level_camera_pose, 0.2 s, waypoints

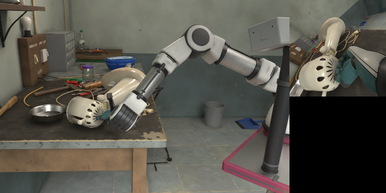R -171 405 982, -81 37 45, 53 15 83, 0, tips 18 38 107, 19 55 107, 7 44 68, -10 41 60. Camera 457, 1 30 95, 100 -3 0
R457601496419537545553515583000t500500500i500500500m500500500r500500500

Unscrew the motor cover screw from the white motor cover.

R457601496424537553553490584000t501505497i501495497m500500497r500501497
